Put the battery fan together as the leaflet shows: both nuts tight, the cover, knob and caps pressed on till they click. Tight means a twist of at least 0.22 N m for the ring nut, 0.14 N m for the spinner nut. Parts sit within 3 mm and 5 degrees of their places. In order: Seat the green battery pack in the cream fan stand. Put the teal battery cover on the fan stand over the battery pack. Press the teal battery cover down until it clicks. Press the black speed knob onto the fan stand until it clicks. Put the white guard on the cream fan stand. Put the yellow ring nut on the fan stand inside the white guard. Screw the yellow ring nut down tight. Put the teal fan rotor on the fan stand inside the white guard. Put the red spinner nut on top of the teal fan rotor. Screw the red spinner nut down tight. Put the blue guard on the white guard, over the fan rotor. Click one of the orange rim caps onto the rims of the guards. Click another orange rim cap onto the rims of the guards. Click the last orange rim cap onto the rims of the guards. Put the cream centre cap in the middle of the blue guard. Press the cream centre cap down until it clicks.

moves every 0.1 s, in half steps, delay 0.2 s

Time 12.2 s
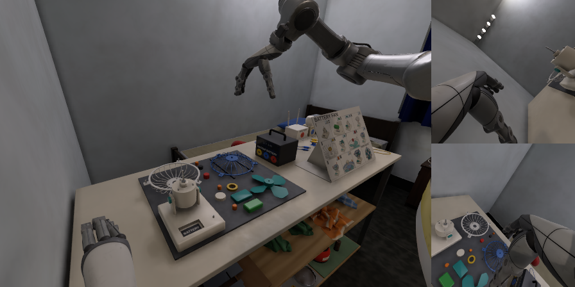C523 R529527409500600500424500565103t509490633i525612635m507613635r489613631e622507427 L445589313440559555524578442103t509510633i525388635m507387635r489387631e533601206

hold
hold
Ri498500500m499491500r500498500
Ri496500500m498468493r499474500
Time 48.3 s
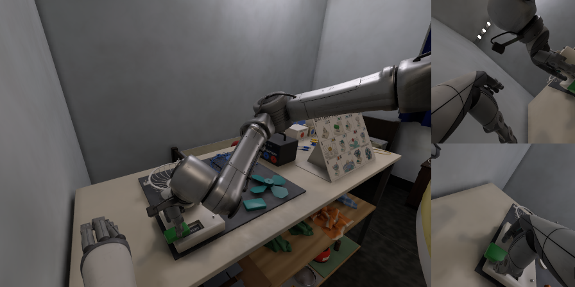C523 R468608350500600500444500583029t513519634i517582636m507547580r489544572e543539392 L445589312440559555524578442103t509510633i525388635m507387635r489387631e533601206

R504510499
hold
hold
R503498501t501503500i500498500
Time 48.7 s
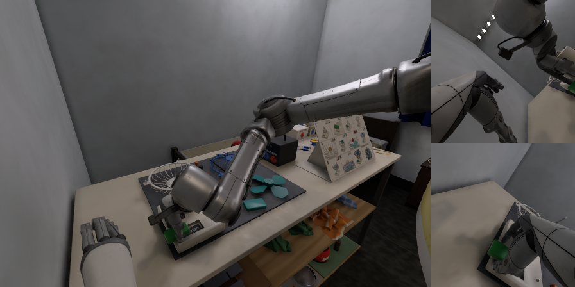C523 R468612350500600500444500583029t513519634i517582636m507547580r489544572e543541391 L445589312440559555524578442103t509510633i525388635m507387635r489387631e533601206

Rt501506500i500495500
Rt501506500
Rt501505500i500495500
Rt501504500i500495500
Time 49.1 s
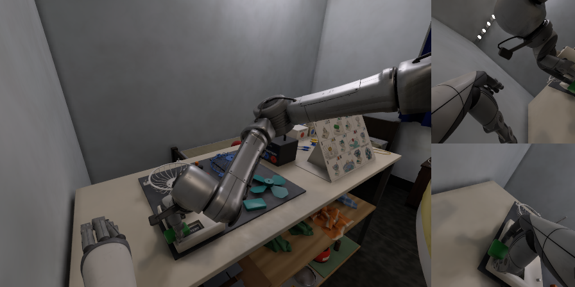C523 R468612350500600500444500583022t514524634i517578636m507547580r489544572e543541391 L445589313440559555524578442103t509510633i525388635m507387635r489387631e533601206

Rt500501500i499495500
Rt501509498i501490498m500500499r500500499
Rt502520494i503481494m500500497r500500497
R504496501t503529490i504473490m500500496r500500497
R512484504501502504500t502528491i503474491r500500497
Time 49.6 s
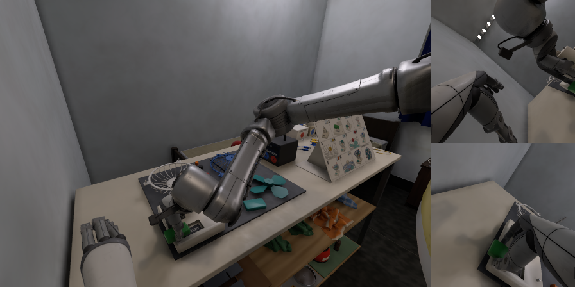C523 R468612350500600500444500583019t514526634i516575636m507547580r489544571e543541391 L445589313440559555524578442103t509510633i525388635m507387635r489387631e533601206

R521472512505502507500t502528491i503473491m500500497r500500497
R537472521508504512500t503528491m500500497r500500497
R549480525510504516500t502528491m500500497r500500497
R543498521507504513500t502528491m500500497r500501497e528506524
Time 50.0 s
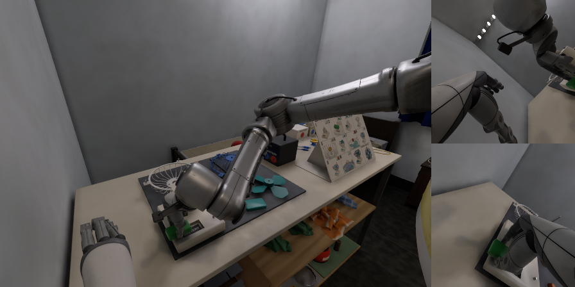C523 R470610351497600501445498583017t515527634i516574635m507547575r489544567e545540393 L445589312441559555524578442103t509510633i525388635m507387635r489387631e533601206

R526512512505502507500t502528491m500500497r500501497e515506512
R510512505t502529491m500500497r500501497
Rt502529491m500501497
R502498499t502529491r500501498
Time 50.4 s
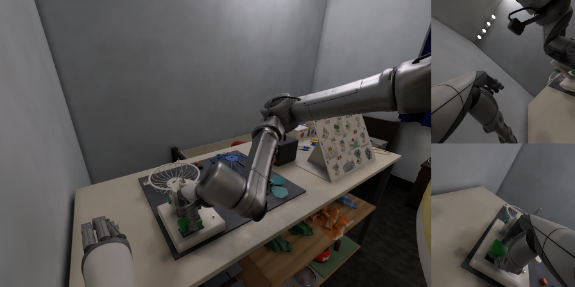C523 R478609355488599506447488584017t515527634i516574635m507547571r489545563e550542398 L445589313440559555524578442103t509510633i525388635m507387635r489387631e533601206

Rt502528491
R502498499t502528491m500501499r500501499
R500502500t502528491
R499506498502498499500t502528491
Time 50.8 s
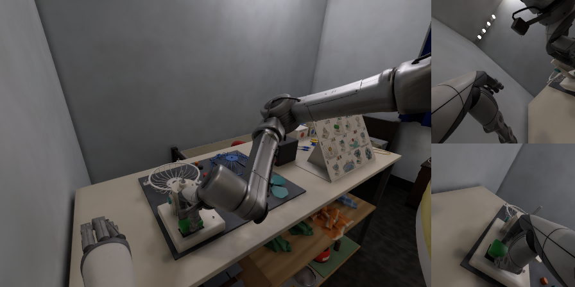C523 R478609356488599507447488584017t515527634i516574635m507548568r489546560e551542398 L445589313440559555524578442103t509510633i525388635m507387635r489387631e533601206

R501508497t502528491
R504508499t502528491
R508506499t501528491
R510502499t501528491
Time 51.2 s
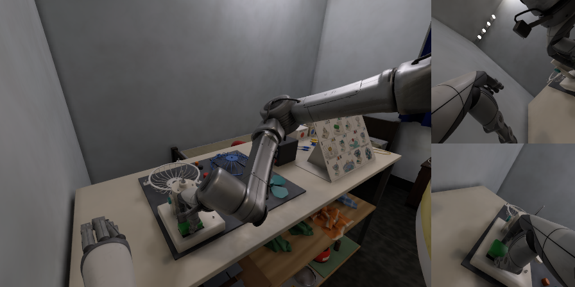C523 R477611355489599507447488584018t515527634i516574635m507549568r489546560e550543398 L445589313440559555524578442103t509510633i525388635m507387635r489387631e533601206

R506502500495500493500t501528491
R500504500491500486500t501528491
R496504501490500484500t501528491
R496504501491500486500t501528491
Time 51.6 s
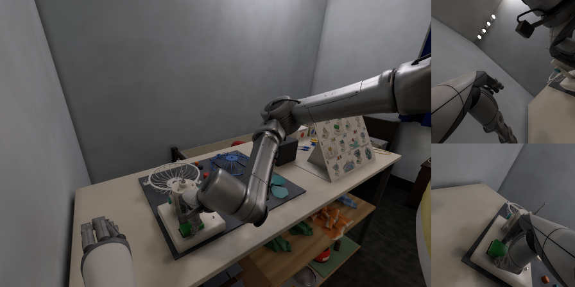C523 R478613355492600505446491584018t515527634i516574635m507549568r489546560e551543398 L445589313440559555524578442103t509510633i525388635m507387635r489387631e533601206

R499502503t501528491
R501500502t501528491e496492499
R503500501t501528491
R502500499t500528491
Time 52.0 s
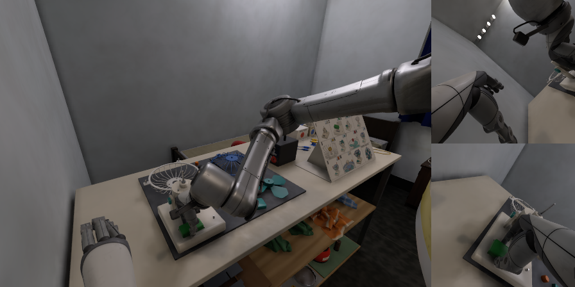C523 R478614355500600500446500584018t515527634i516574635m507549568r489546560e550542398 L445589313440559555524578442103t509510633i525388635m507387635r489387631e533601206

Rt500528491
Rt500528491
Rt500522494i504479494
Rt500507499i501493499
R502498499t500499500i499500500
Ri499501500
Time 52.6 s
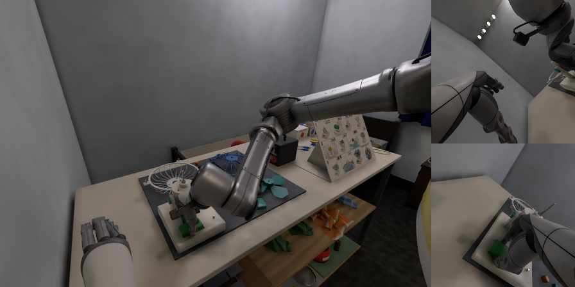C523 R478614355500600500446500584018t515527634i516574635m507549568r489546560e550542398 L445589313440559555524578442103t509510633i525388635m507387635r489387631e533601206

hold
Rt500499500i500501500
R504496501t499498500i500502500
R509480501500502500500t499493500i501507500m500499504r500499503
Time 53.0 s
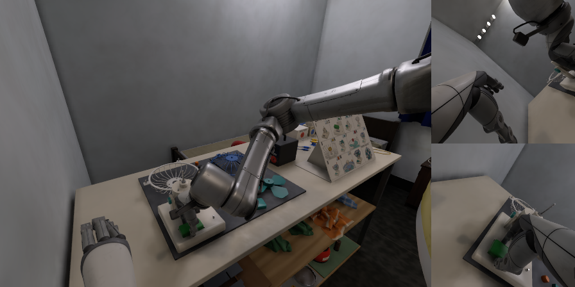C523 R478614355500600500446500584021t514525634i515576635m507549568r489546560e550542398 L445589313440559555524578442103t509510633i525388635m507387635r489387631e533601206

R515464499t500498500i501502500m500499505r500498505
R525468498500502500500t500497500i501503500m500499507r500499506
R536482500500504500500t499496500i500504500m500500506r500499506
R546492503500506500500t499494500i500506500m500499506r500499505
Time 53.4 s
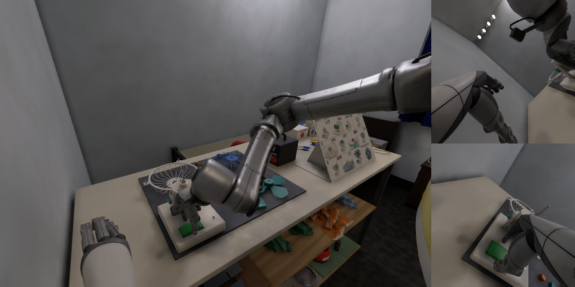C523 R479610355500600500446500584027t514521634i516582636m507548571r489545563e550540399 L445589313440559555524578442103t509510633i525388635m507387635r489387631e533601206

R555498510500508500500i500504500r500499504e526504519
R565502528500512500500m500500503e540502530
R572504547499514498500e556502540
R578504559499516498500e569500546
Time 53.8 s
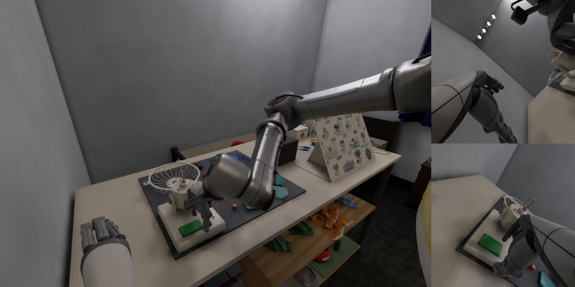C523 R488608356499600500450499587034t513516634i516586636m507547578r489544570e555541402 L445589313441559555524578442103t509510633i525388635m507387635r489387631e533601206

R580504565500516500500e575498546
R580502565500516500500e579494542
R580502565500516500500e582492539
R580502565502516499500e583488537
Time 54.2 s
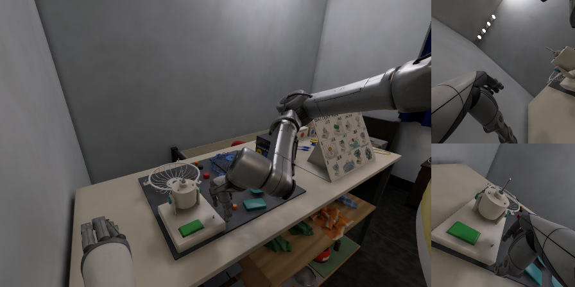C523 R504609368499600500460500592035t513515634i516587636m507547580r489543571e569541412 L445589313441559555524578442103t509510633i525388635m507387635r489387631e533601206

R580504563501516497500e583488532
R573504557499516498500e577484526
R562504548500514500500e566486519
R541510532e544494510
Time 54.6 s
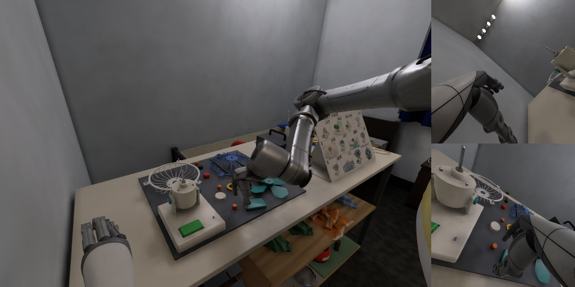C523 R520609382499600500471500596035t513515634i516587636m507547580r489543571e587539420 L445589313441559555524578442103t509510633i525388635m507387635r489387631e533601206

R521516516
R506512506502502499500
R502504499
hold
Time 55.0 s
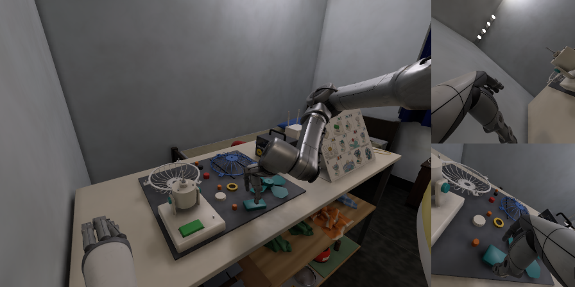C523 R530612390499600500477500597035t513515634i516587636m507547580r489543571e598537422 L445589313440559555524578442103t509510633i525388635m507387635r489387631e533601206

hold
hold
hold
R499498496
hold
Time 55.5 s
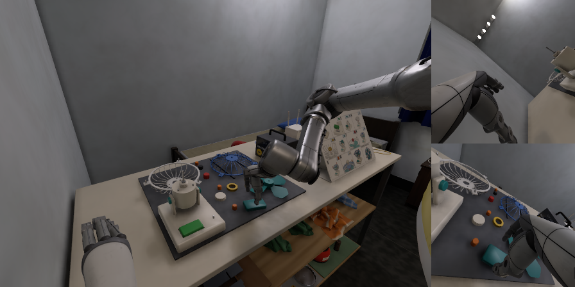C523 R530613390499600500478499598035t513515634i516587636m507547580r489543571e598538422 L445589313440559555524578442103t509510633i525388635m507387635r489387631e533601206

R499498498
hold
hold
R502516499497500499500
R502532499
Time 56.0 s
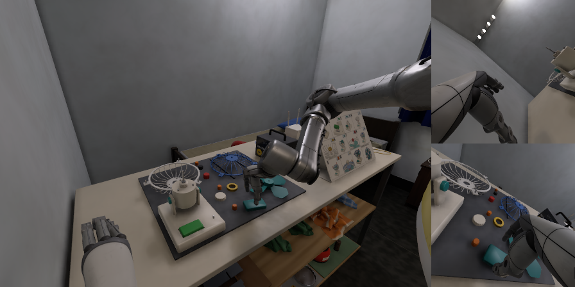C523 R529613390499600501478499598035t513515634i516587636m507547580r489543571e597538422 L445589313440559555524578442103t509510633i525388635m507387635r489387631e533601206

R502536499
R502530499500498500500
R502524499e497508497
R502518499
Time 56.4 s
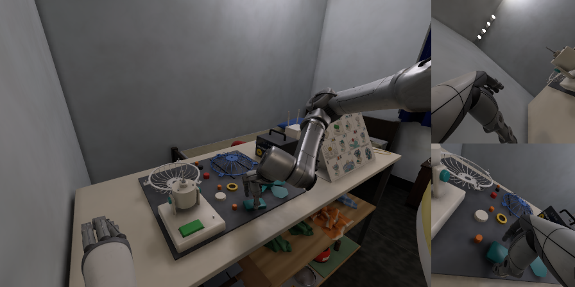C523 R530620390500600499477501597035t513515634i516587636m507547580r489543571e598542421 L445589313440559555524578442103t509510633i525388635m507387635r489387631e533601206

R499510498
R501502497
hold
Rt500502500i500498500
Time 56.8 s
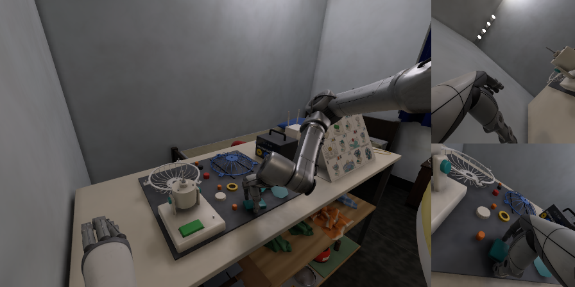C523 R530622390500600499477501597035t513515634i516587635m507547580r489543571e597542421 L445589313440559555524578442103t509510633i525388635m507387635r489387631e533601206

Rt501505500i500495500
hold
Ri500495500
Rt500502500i500495500
Rt500503500i500495500
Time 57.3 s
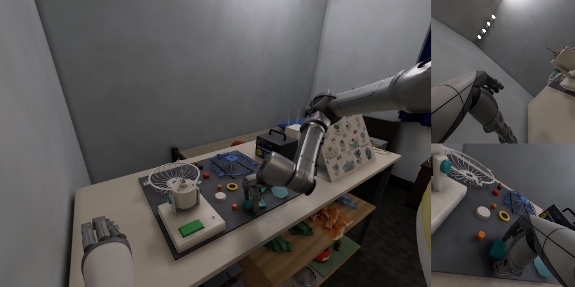C523 R530622390500600500477501597030t513520634i516584636m507547580r489543571e597543421 L445589313440559555524578442103t509510633i525388635m507387635r489387631e533601206

Rt500503500i500494500
Rt500500499i500498500
Rt501510498i502489498m500500499r500500499
Rt502521495i503479495m500500496r500500497
R502496499t503529493i504471492
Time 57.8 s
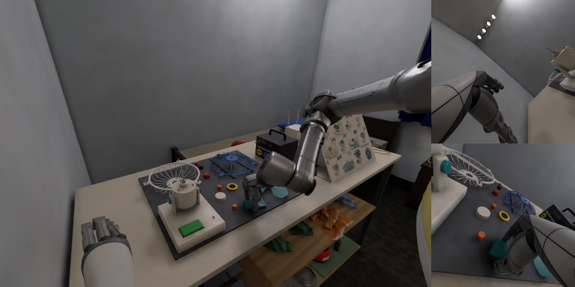C523 R530622390500600500477500597027t514521634i516581636m507547580r489543571e597543421 L445589313440559555524578442103t509510633i525388635m507387635r489387631e533601206

R499474496t502528493m500500497r500500497
R495450493t502528493i503472492m500500497r500500497
R485442482500498500500t503528492m500500497r500500497e479472505
R474446469500494500500t503529492m500500497r500500497
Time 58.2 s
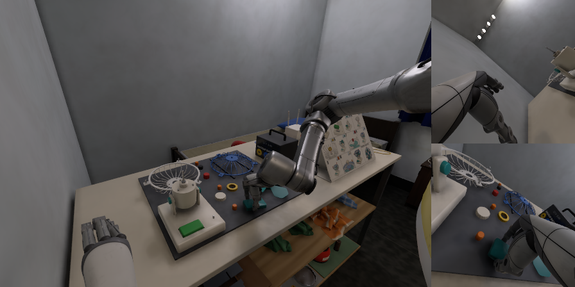C523 R530620390500600499477501597024t514523634i517579635m507547576r489543568e597542421 L445589313440559555524578442103t509510633i525388635m507387635r489387631e533601206

R459460451500490500500t502529492m500500497r500501497
R448478438500488500500t503528492m500500497r500501497e427508479
R441488428500488500500t503529492m500500497e415514470
R437492423500486500500t503529492m500501497r500501498e413518463
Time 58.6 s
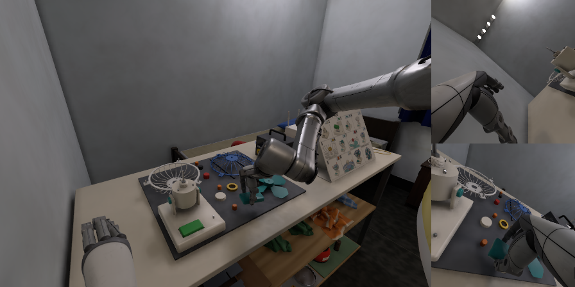C523 R523609382500600499472501596024t514523634i516579635m507548571r489544563e586539419 L445589313440559555524578442103t509510633i525388635m507387635r489387631e533601206

R434492421500486500500t503528492e413516457
R429492425500486500500t503529492r500501499e416512453
R422492436500486500500t503529492r500501499e423504455
R414494450499484503500t503528492e428492458
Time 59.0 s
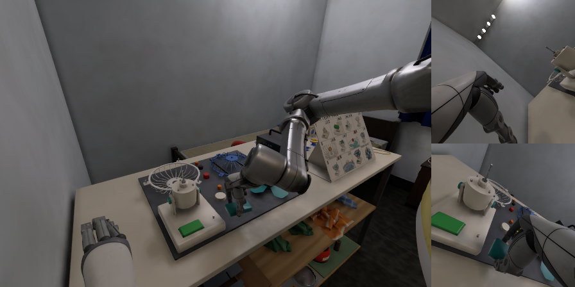C523 R510608368500600500464501593024t514523634i516579635m507548568r489545561e572542413 L445589313440559555524578442103t509510633i525388635m507387635r489387631e533601206

R408494467499486503500t503528492
R406492480501486502500t503529492
R416494489498488501500t503528492
R430498495499490503500t503528492
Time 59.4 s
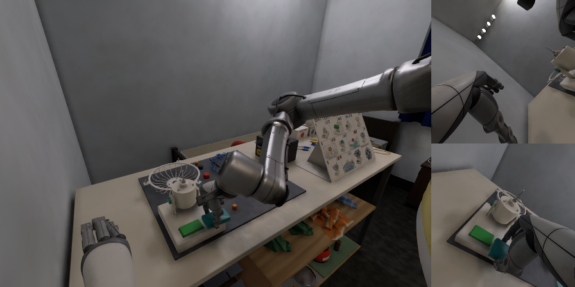C523 R492607356501600500454501589024t514523634i516579635m507549568r489546560e556541403 L445589313440559555524578442103t509510633i525388635m507387635r489387631e533601206

R458508500t503528492
R480514503501496502500t503528492
R494512502t503528492
R501504502t503528492
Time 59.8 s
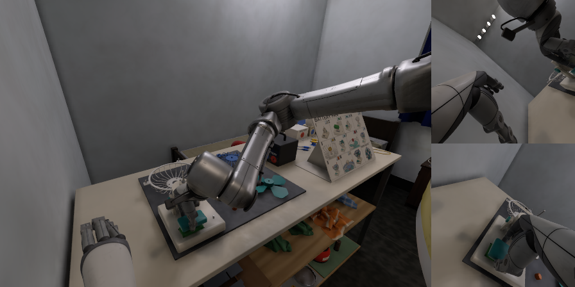C523 R477607354501600499448501586024t514523634i516579635m507549568r489546560e549539398 L445589313440559555524578442103t509510633i525388635m507387635r489387631e533601206

Rt503528492
Rt503528492
Rt503528492
Rt503528492
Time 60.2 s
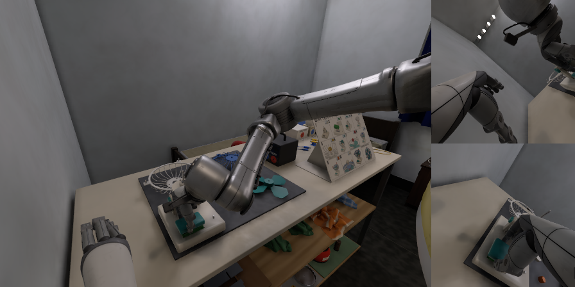C523 R476609355501600500447501585024t514523634i516579635m507549568r489546560e548540397 L445589313440559555524578442103t509510633i525388635m507387635r489387631e533601206

Rt503528492
R504498501t503528492
Rt503528492
R503498501t503528492
Rt503528492
Rt503528492
R504500501t503528492e498494501
R504504501501500502500t503528492
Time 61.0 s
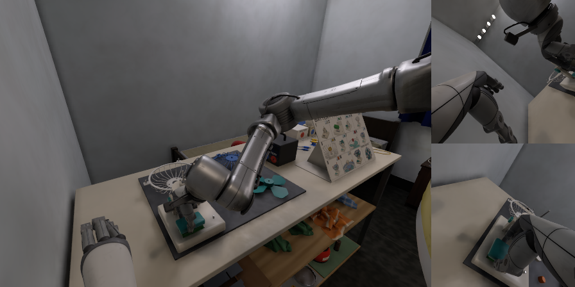C523 R476609355500600500447501585024t514523634i516579635m507549568r489546560e549540397 L445589313440559555524578442103t509510633i525388635m507387635r489387631e533601206

R504508499t503528492
R502510499t503528492
R502512499t503528492
R503514501t503528492
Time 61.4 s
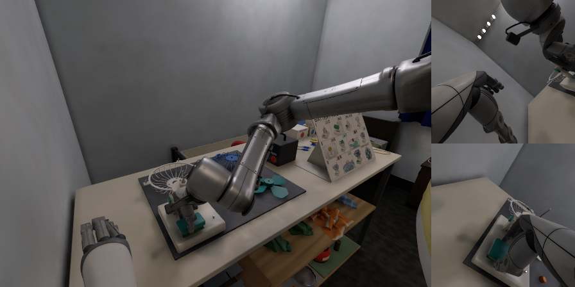C523 R476610355500600500447500585024t514523634i516579635m507549568r489546560e549540397 L445589313440559555524578442103t509510633i525388635m507387635r489387631e533601206

R503512501t503528492
Rt503528492
Rt503528492
Rt503528492
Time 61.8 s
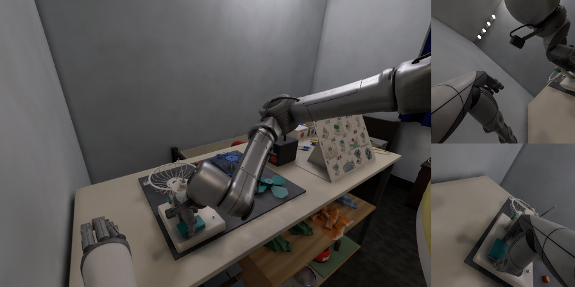C523 R476613355500600500447500585024t514523634i516579635m507549568r489546560e549542397 L445589313440559555524578442103t509510633i525388635m507387635r489387631e533601206

Rt503528492
Rt501515497i501486497
R502496499t500501500i500499500
Rt500499500i500501500
hold
Rt500500499i501500500
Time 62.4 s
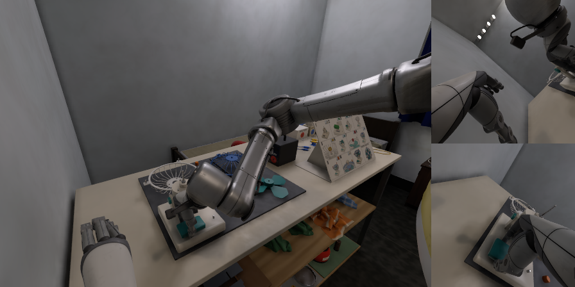C523 R476613355500600500447500585026t514521634i516580635m507549568r489546560e549542397 L445589313440559555524578442103t509510633i525388635m507387635r489387631e533601206

Rt500499500i500501500
Rt499496500i500504500m500500501r500500501
Rt499495500i500505500m500499506r500498505
Rt499497500i500502500r500499506
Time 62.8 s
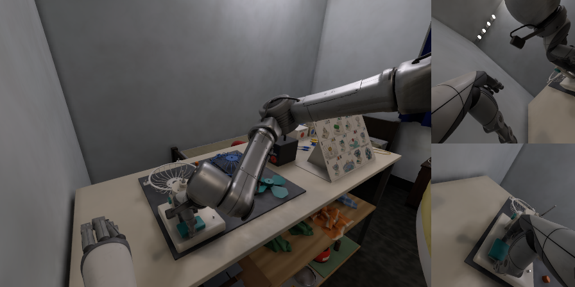C523 R476613355500600500447500585029t514520634i516582635m507549568r489546560e549542397 L445589313440559555524578442103t509510633i525388635m507387635r489387631e533601206

Rt500499500m500500507r500499506
R504490501t500501500m500500506r500499506
R504476501m500500505
R504474501t501504500i500497500r500499503
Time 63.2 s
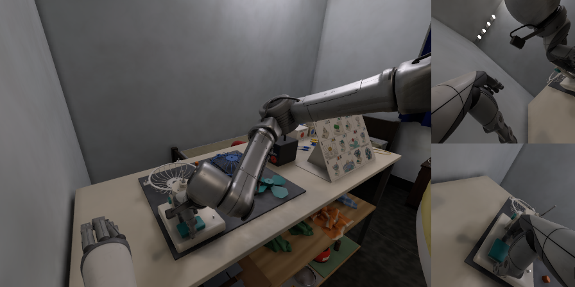C523 R476613355500600500447500585033t513516634i516585635m507548577r489544568e549542397 L445589313440559555524578442103t509510633i525388635m507387635r489387631e533601206

R505484502t501507500i500493500m500500502
R505494502t501509500i500490500
Rt501510500i500489500
Rt501509500i500489500
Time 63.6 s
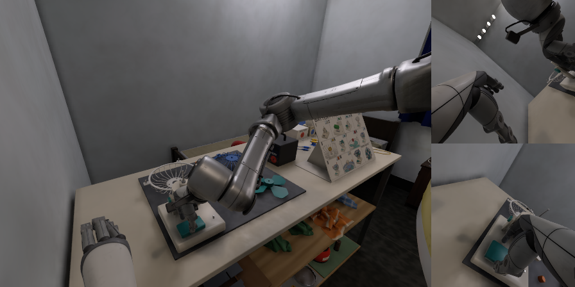C523 R477609355500600500447500585026t514522634i516580635m507547580r489543571e549540398 L445589313440559555524578442103t509510633i525388635m507387635r489387631e533601206

Rt501509501i500494500
Rt501507500i500494500
Rt500503500
hold
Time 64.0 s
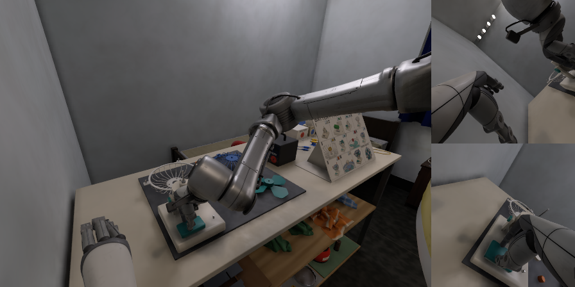C523 R477609355500600500447500585007t516534635i516568636m507547581r489543571e549540398 L445589313440559555524578442103t509510633i525388635m507387635r489387631e533601206

Rt501510497i502490497m500500498r500500499
Rt500501500i500499500m499500500r500500501
Rt500499501r500500501
R503504501m500500501
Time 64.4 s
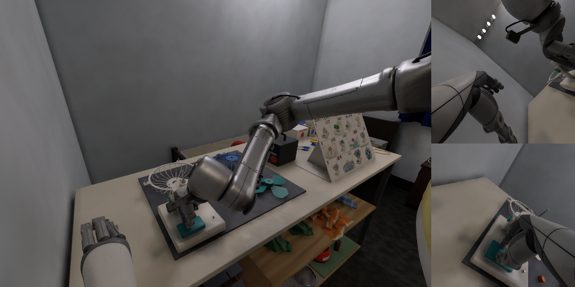C523 R477609355500600500447500585000t517540633i518560634m507547580r489543571e549540398 L445589313440559555524578442103t509510633i525388635m507387635r489387631e533601206

R503514501
R502522499i500501500e499506496
R504530499i500502500
R504534501
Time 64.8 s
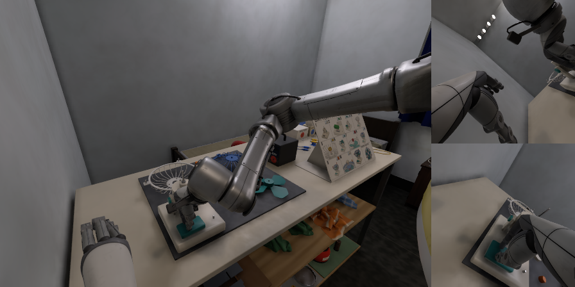C523 R477610356499600500447500585003t516536635i517563635m507547581r489543572e550541398 L445589312440559555524578442103t509510633i525388635m507387635r489387631e533601206

R503534501
hold
hold
hold
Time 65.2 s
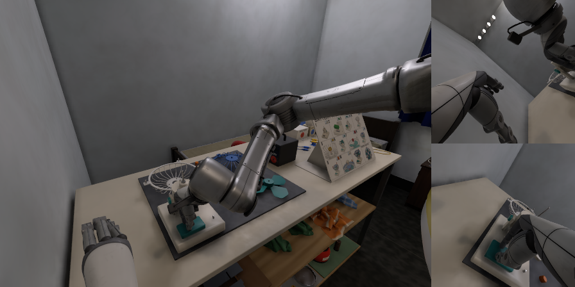C523 R477610355499600499447500585003t516537634i517564635m507548581r489543572e550541398 L445589312440559555524578442103t509510633i525388635m507387635r489387631e533601206

R504512499t499495500i499506501
R505492496t499491500i499511501
R506472481t499490500i499512501
R511452464t499495500i499509500e482480491
R518444455t500500501i500500499e480476490
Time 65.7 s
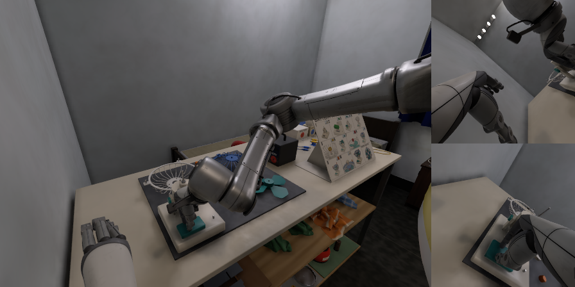C523 R477610355500600499447501585008t516533634i517567635m507548581r489543572e549541398 L445589313441559555524578442103t509510633i525388635m507387635r489387631e533601206

R523446462500498500500t500499500i500499500e485480495
R531462491500496500500t500498500i500501500e507484513
R540480522500494500500e528486532
R553496553499492498500i500501500e555486553
